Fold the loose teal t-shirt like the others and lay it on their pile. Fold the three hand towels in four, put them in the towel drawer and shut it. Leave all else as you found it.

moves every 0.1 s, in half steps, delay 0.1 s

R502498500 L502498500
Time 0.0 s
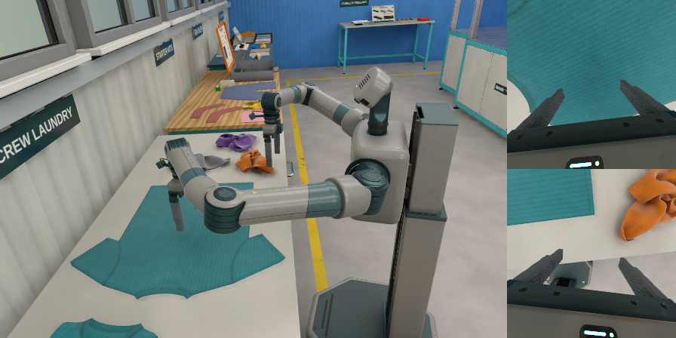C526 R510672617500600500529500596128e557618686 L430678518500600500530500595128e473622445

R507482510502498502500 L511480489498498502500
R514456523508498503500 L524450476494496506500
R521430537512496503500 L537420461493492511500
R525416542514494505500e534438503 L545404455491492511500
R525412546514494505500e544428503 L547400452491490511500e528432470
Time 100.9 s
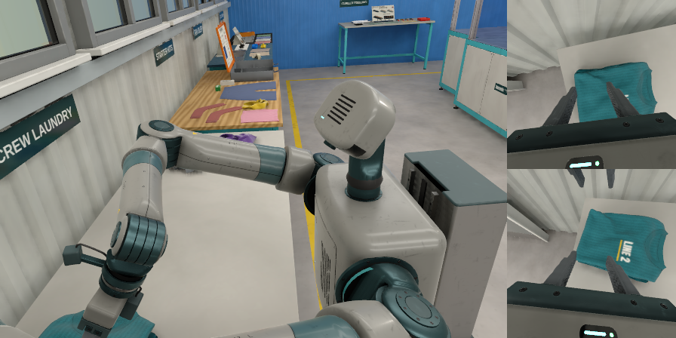C526 R415638359448584484499517598068e439575453 L366635354472595513512490599068e456575298

R524472574498496496504 L523466538502498496504
R524474576 L521470539
R524478578500496498500 L521472541500498498500e496482524
R524480578 L521476539500498498500e496482524
R524482576500498498504 L523478538502498498503e496482524
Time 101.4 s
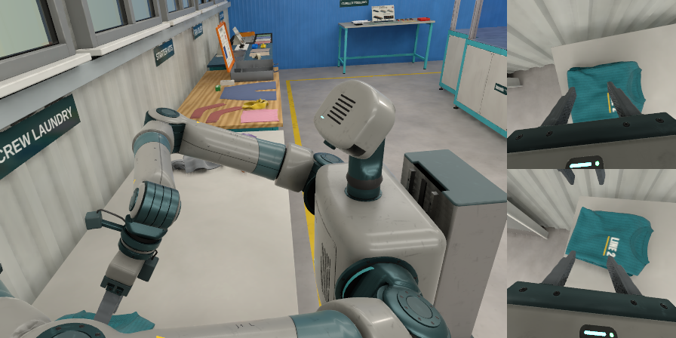C526 R420633374450585482496518598072e440573469 L370629361474596513511489599072e456571302

R524484576500498498500 L523480538502498498500
R524486578500498496500e514496581 L521482539502498498500
R524488578500496498500 L521484539
R522490579500496498503 L521486539502498498503
R524494578 L521488539502498498500
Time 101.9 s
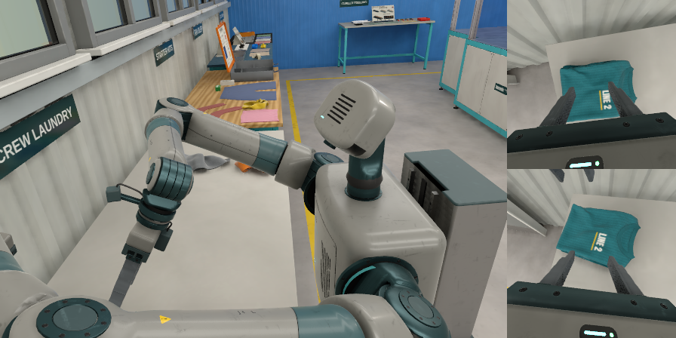C526 R424631389452585481494519598079e443572486 L374626369475596514509488599078e456567305

R522494581500498498500 L521490539
R522496581500498498500 L521492539500498498500
R519496569 L518494533500498498500
R515498543
L507498510500500498503
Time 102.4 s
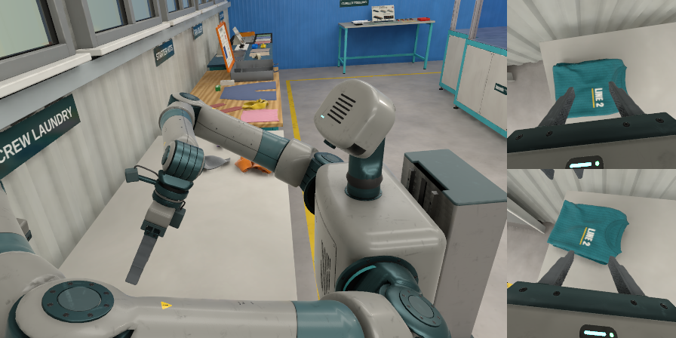C526 R428630404453586479493520598079e447573501 L377625376476596514507487599078e455566308

hold
hold
hold
hold
hold
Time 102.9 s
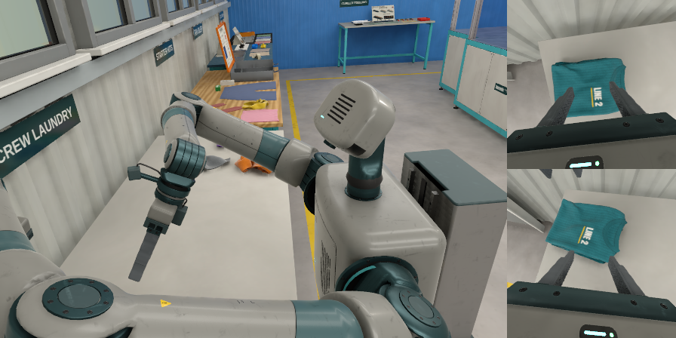C526 R428630404453586480493519598079e447573501 L377625376477596514507487599081e455566309

hold
R502498500
L500498498
hold
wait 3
B500498500
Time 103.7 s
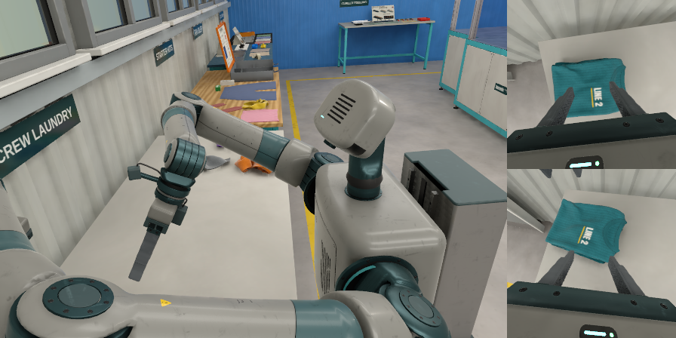C526 R428630404453586480493519598079e447573501 L377625376477596514508487599081e455566309

B499494500
B498489500
B497484499
L504496506 B497479499
B496475499
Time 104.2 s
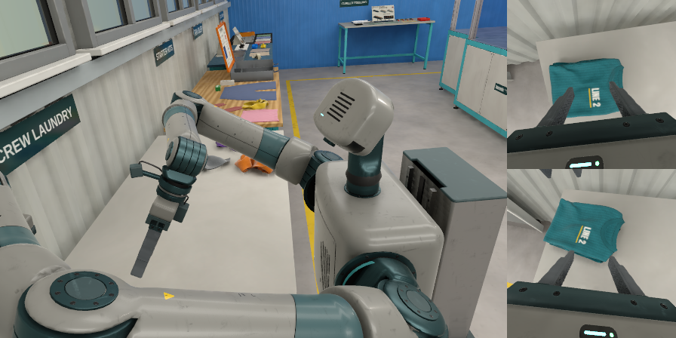C526 R429630409453586480494519598079e448573508 L377625381477596514508487599081e455566315

B496471498
B495467498
B494462498
B493458498
B493454498
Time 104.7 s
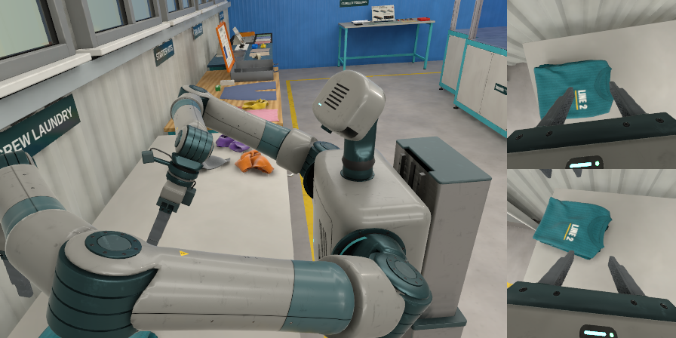C526 R430630428453586480494519598079e451573527 L379625400477596514508487599081e457566335

B492451498
B492448497
L502498502 B491444497
B491441497
B490438497
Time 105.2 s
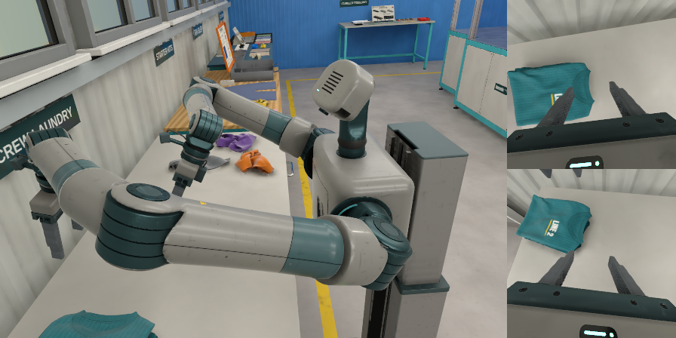C526 R434630457453586481495519598079e455573557 L382625429477596515509487599081e459566364

B490436496
B490433497
B489431497
B489429496
B488427496
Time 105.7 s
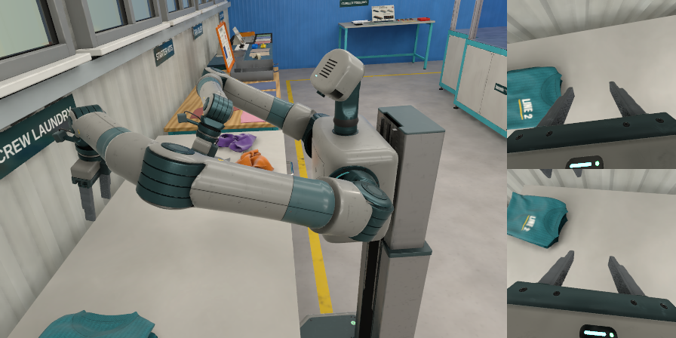C526 R438630494452586481496519598079e460573594 L386625467478596515510487599081e462566402

B488426496
B488425496
B489424496
B488423496
B488423496
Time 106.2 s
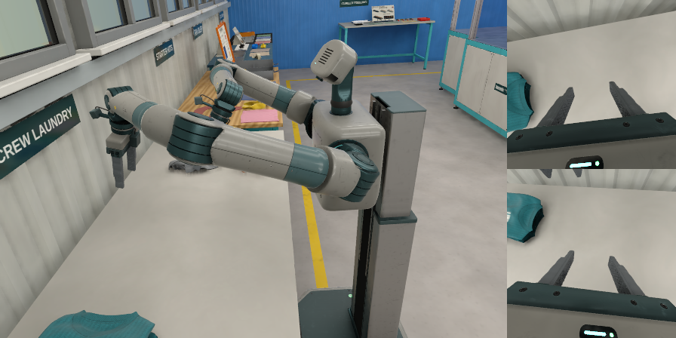C526 R443630536452586482498519598079e467573636 L391624510478596515512487598081e466566443

B488424496
B488424496
B488425496
B488426497
B488427497
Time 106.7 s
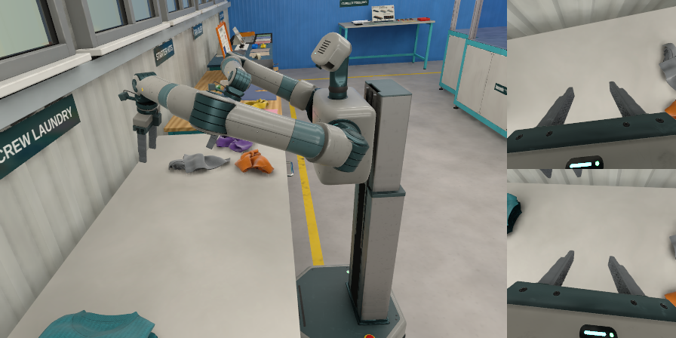C526 R450630578452586482499519598079e475573678 L397624553478596515513487598081e471566485

B489428496
B489430496
B489432496
B490434497
B491437497
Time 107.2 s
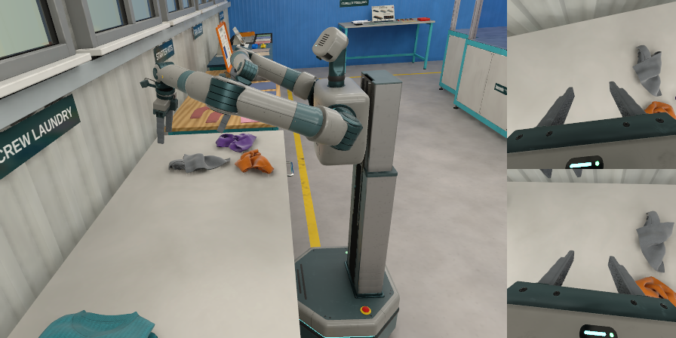C526 R456630617452586483500520598079e482573716 L403625593478596516515487598081e476566523

B491440497
B491442497
B491445497
B492449497
B492453498
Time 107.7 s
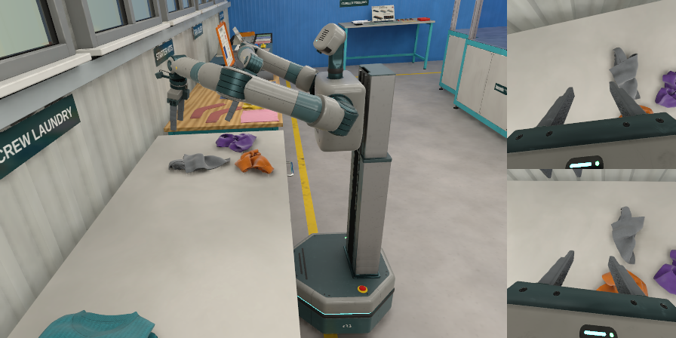C526 R461630650451586484501520598079e489573747 L408625626478596516516488598081e480566555

B493457498
B494461498
B495465498
B495469499
B496473499
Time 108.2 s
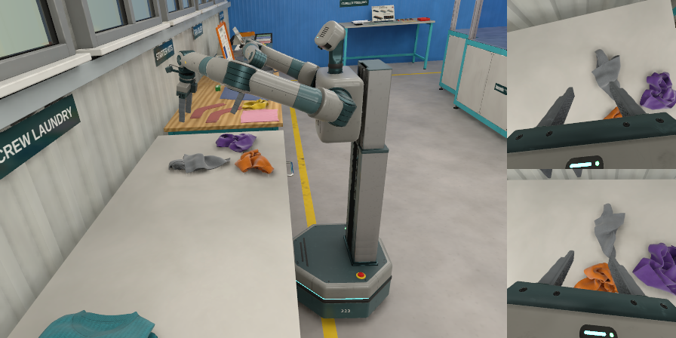C526 R465630672451586484502520598079e493573768 L412625648479596516516488598081e484566575

B496477499
B497482499
B498487499
B499492499
B499496500
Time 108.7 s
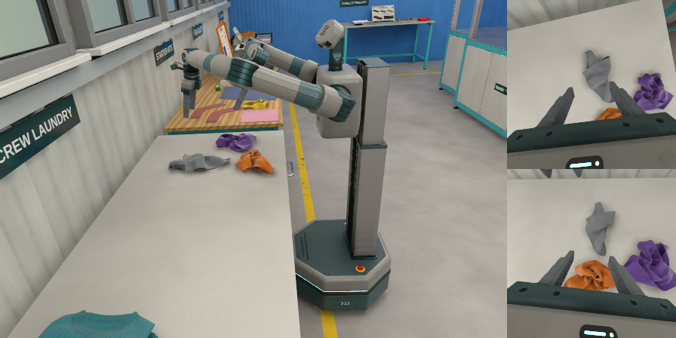C526 R468630682451586484502520598079e495573777 L414624659479596516517488598081e485566585

hold
hold
hold
hold
hold
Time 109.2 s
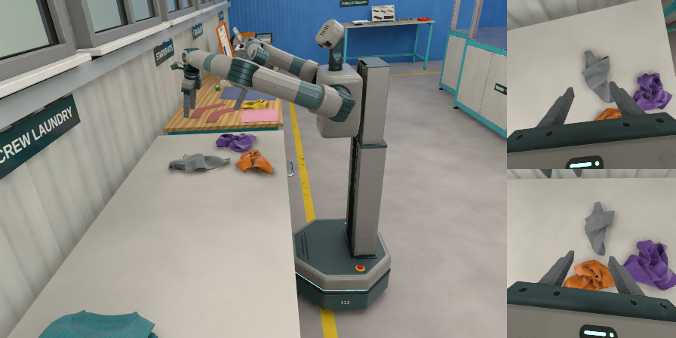C526 R468630682451586484502519598079e495573777 L414625659479596516517487598081e485566585

R500512502502498500500 L500514500500496500496
R498526502504494500495 L496532498500494500492
R494542504506492500500 L492554499500490500500
R492552507508490499495 L488566499500488500494
R491564509510488497500 L486580501500486500500
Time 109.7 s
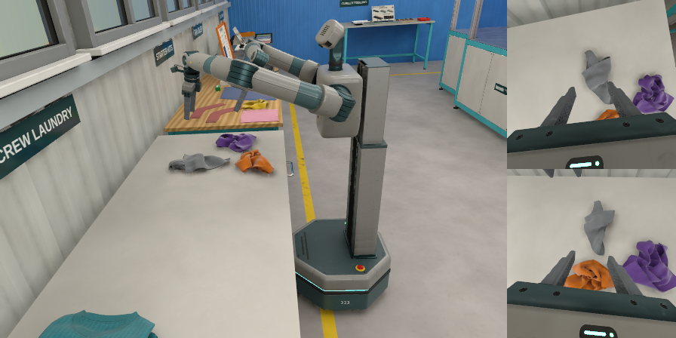C526 R467634683452586485500517598068e494577777 L413630659478596515513487598067e484569585

R489574509512484497494 L484592501498484500493e479542516
R487584511514482497500 L482606499498480498500e477548520
R487592513514482499494 L480616499498478498493e476552524
R485596513516480499500 L478620500500478500500e474560524
R485598511516480499495 L476622500500478500494e474564528
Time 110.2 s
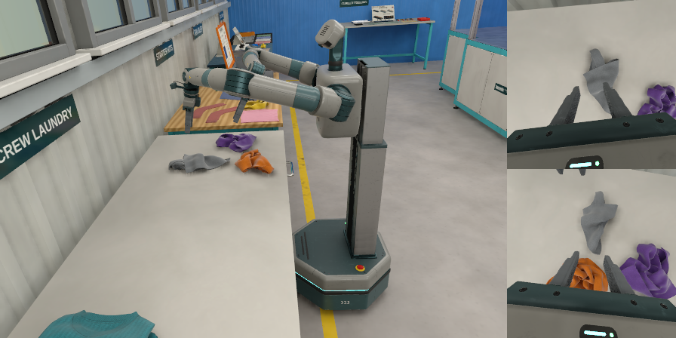C526 R464651685455588487489509599057e491587778 L409651659478597511500488599053e480578588

R485594511516482497500 L478618500500478500500
R487588511514482497496 L480610499500480500496
R489576509512484497500 L484596499500482500500
R491566509510486499500e494534500 L486584499498486500497
R492556507508490499500 L488570499498488500500
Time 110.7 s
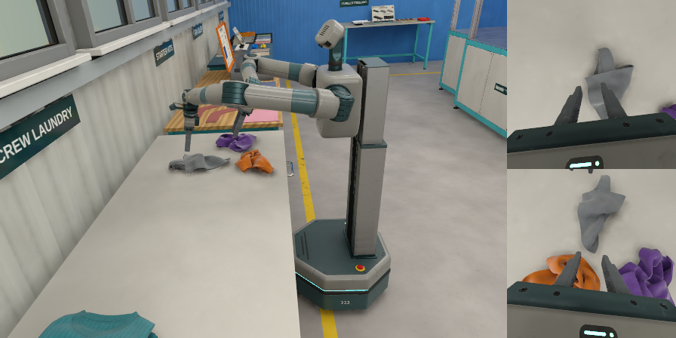C526 R460669687458590490476499597048e489597777 L404673659477597508486489598040e476590592

R496546504506492500500 L490558499498490502500e490536525
R498530502504494500500 L494536500500492502500
R500514502502496500497 L498518500
hold
hold
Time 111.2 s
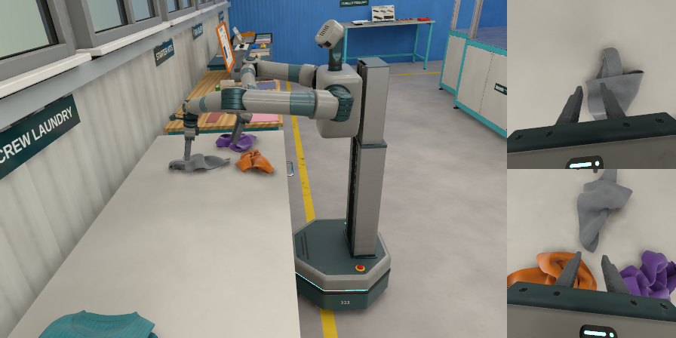C526 R459677688459591492471496596045e488600777 L402683659476597506480489597040e474594595

hold
hold
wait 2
R498498498504492500500
R494498496506482498500
R490498497508476497500 L502498500
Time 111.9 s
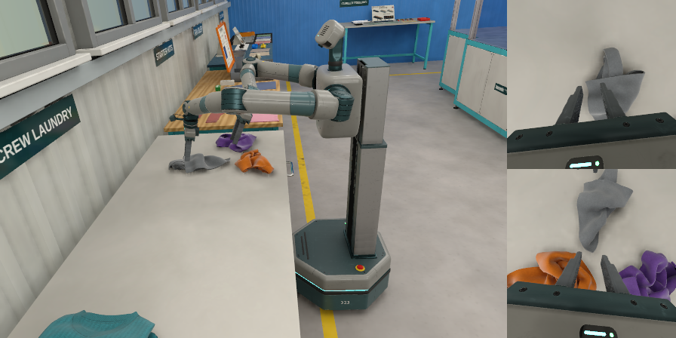C526 R459677688460591492469495595045e488599777 L402683659476597506480489597040e474594595

R490498497510472495500
R490500497510470495500
R490500495510468495500 L502500500498500500500
R490500495510466493500 L500500500
R490500495512466493500
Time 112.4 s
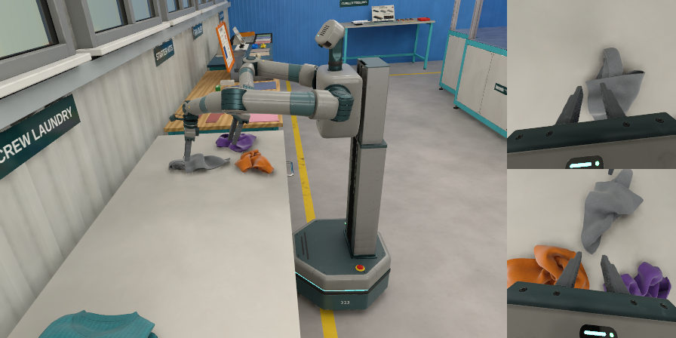C526 R457677688465593490451491586045e489598777 L402683659476597506480490598040e474594595

R490502495512464493500 L500502500
R490504495514462493500 L500502500
R490506497514458493500 L500504500
R490508497514456493500e495492488 L500504500498500502497
R490510497514456493500 L500506500
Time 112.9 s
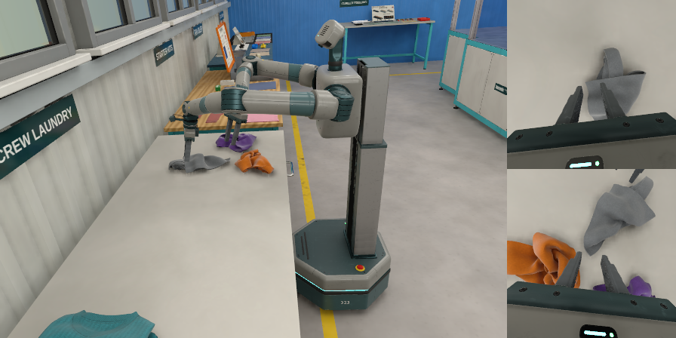C526 R454678687473596490429487569045e488597775 L401684659476597505480490598038e474595596

R490510497514456493497 L502508500
R492512495514454493500 L502508500
R492512497514454493500 L500510500
R492516497516454493500 L500510500
R494516498516456493500 L500512500498500500500
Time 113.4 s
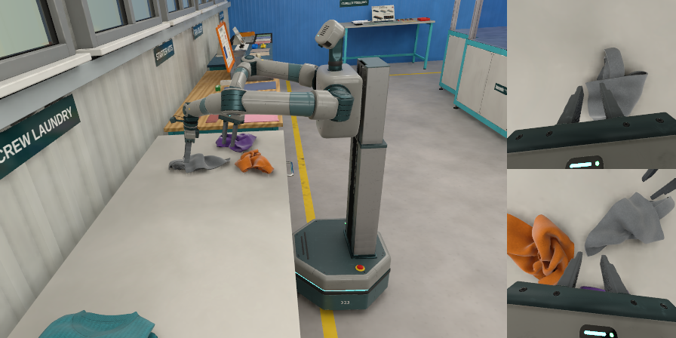C526 R452681686481598491410486542042e486596771 L401686659475597504480491598037e474596597

R496518498514458493500 L500512500
R496520498514458493500 L500514500
R496520498512460493500 L500514500
R498520498512462493500 L500516500
R498520500512466495500e490506475 L502514500
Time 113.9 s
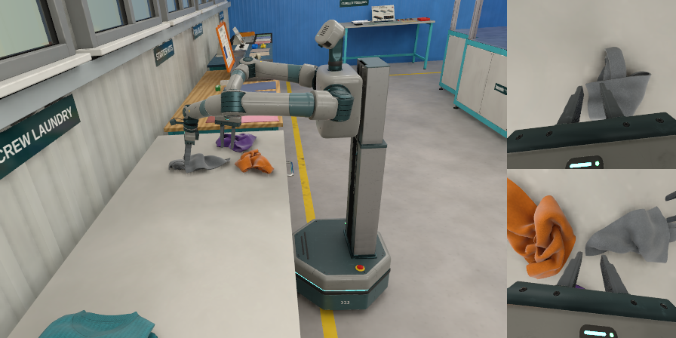C526 R450685686488599496401489512042e484599766 L400689660475597503480492598037e473598598

R500522500510470495500 L502516500
R500534500508480497500 L502524500
R500550500 L502536498
R500568500502496500500 L500548498e495532516
R500574500 L500552500e495534518
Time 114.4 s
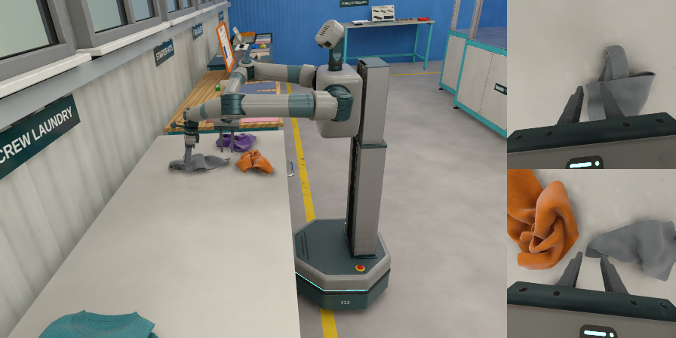C526 R450692686491600500400491496042e482602763 L400694659475597503480492598037e473602599

R500554500 L500538500e495526518
R502530500 Le497522510
L504506500500498502500
hold
hold
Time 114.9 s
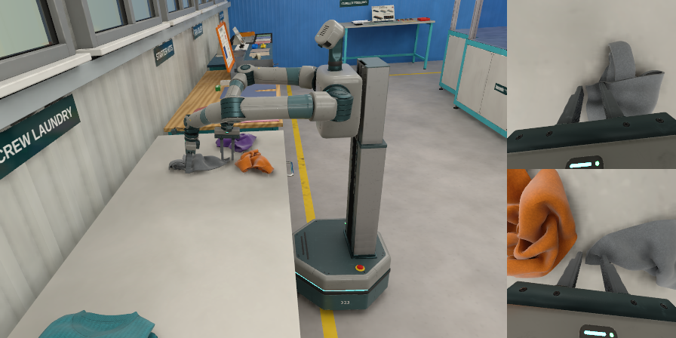C526 R450701686491600500400491495042e482607762 L400700660475597503480491598037e473604600

L502500498498500500500
hold
hold
hold
hold
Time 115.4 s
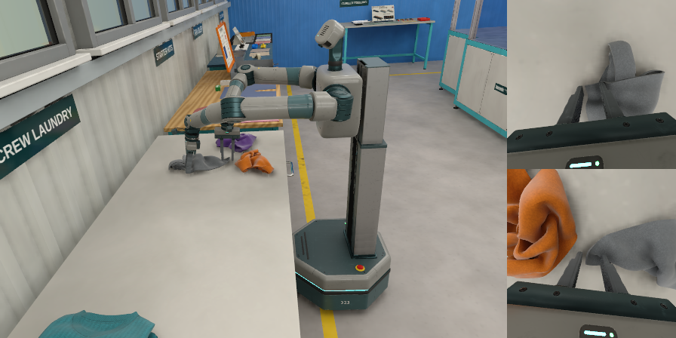C526 R450701686491600500400491495042e482607762 L400701659475597503480492598037e473605600

hold
hold
R500498500
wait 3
R502500500
R502502500 L502500500
R502504500 L502502500
R502506500
R502506500 L502502500
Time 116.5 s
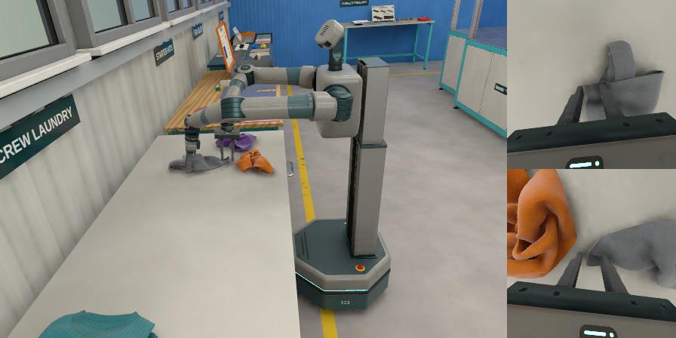C526 R449701686491600500400491495042e482607762 L400701660475597503480492598037e473605600

R500506500 L502502500
R500506500500500500494 L502502500500500500495
L500502500
R500502500500500500492 L500502502500500500492
R498500500 L500502502
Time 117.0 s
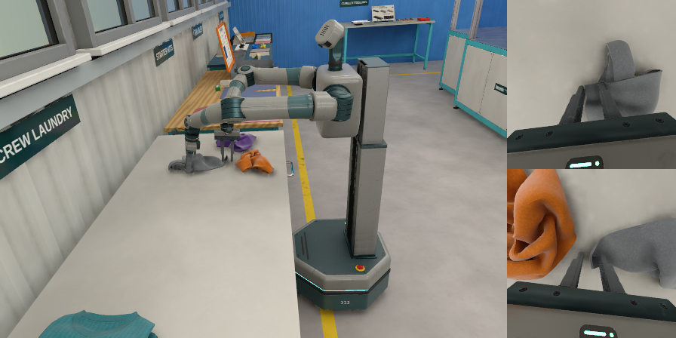C526 R449703686491600500400491495030e482608762 L400701660475597503480492598025e473605600

R498500500500500500494 L500502504500500500496
R496500498 L500502504
R498502498500500500494 L500502504500500500493
R496502498 L500502504
R498502500500500500492 L502502504498500500496
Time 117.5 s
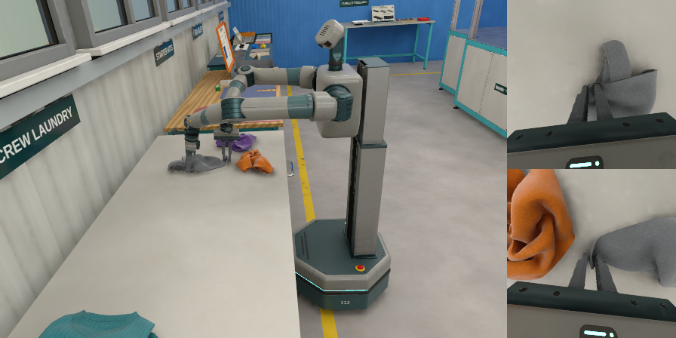C526 R448703686491600500400491495018e481609762 L400701660475597503480491598014e473606601

R496502500 L500502506
R496502500500500500496 L500502506498500500496
L500502506500500500500
R496502500500500500495
R496504500500500500495 L500504504
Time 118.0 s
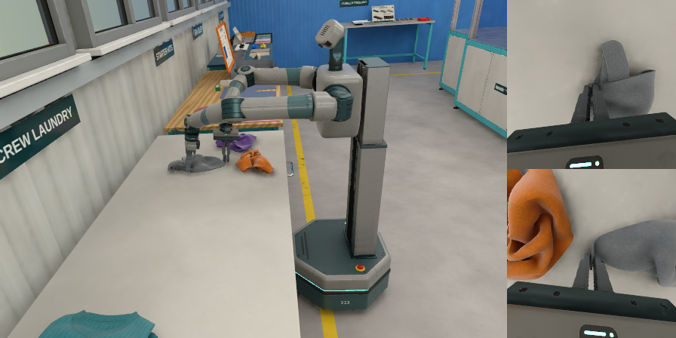C526 R447703686491600500401491495007e481609761 L399701661475597503480492598007e472606602

L500502504
R498504500
L502502504
L502504502
hold
hold
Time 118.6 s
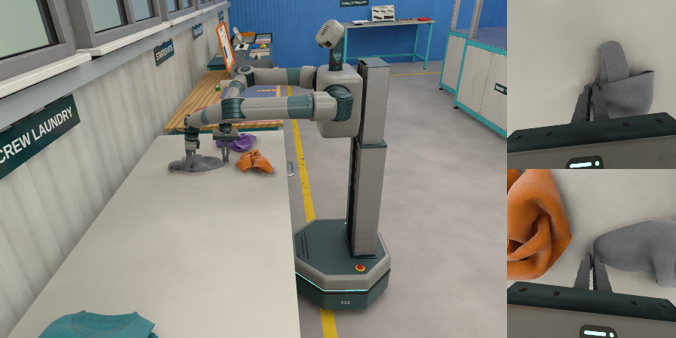C526 R447703686491600500401491495007e481609761 L399701662475597503480492598007e472606603

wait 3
R500506502
hold
hold
R502486498500506500500 L502486500500502500500
R504464496500510500500 L502468500500504502500
R503446492500514502500 L502450498
R505434490500516502500 L502438496500506504500
R507430489500518502500 L504432494
R507428487498520502500 L504432494500506502500
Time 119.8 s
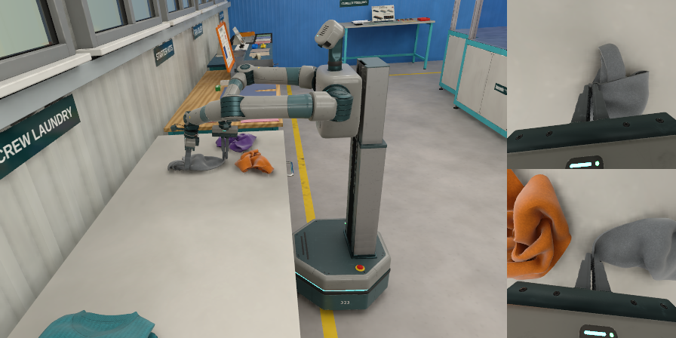C526 R447695685490600500401490503004e482604761 L399694662474596504483492598006e473601600

R507428485496522502490e502458494 L502432496500506502500e505466492
R507428483494526504500 L502432496500506502500e506462494
R509424481492530507500 L502426496500506504500
R510422479491534509500 L504424498500506504500
R512420475491538509500 L504420498500506504500
